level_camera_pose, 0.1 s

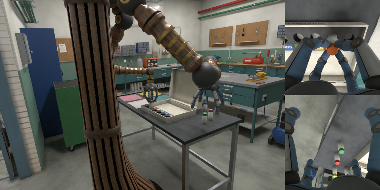R 425 380 1094, 0 100 0, -17 0 99, 195, tips 0 -110 179, 109 0 179, 0 109 179, -109 0 179. L 57 477 1567, -1 100 0, -96 0 28, 24, tips 0 22 179, 23 0 179, -1 -22 179, -22 0 179. Base. Camera 590, -1 26 97, 100 5 0
R606595524500600500483500599195t500500500i500500500m500500500r500500500 L514619642499600500404500528024t500500500i500500500m500500500r500500500 B500500500

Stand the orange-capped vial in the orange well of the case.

L514620642500600500404500528010t499486493i484500492m501523487r514499493
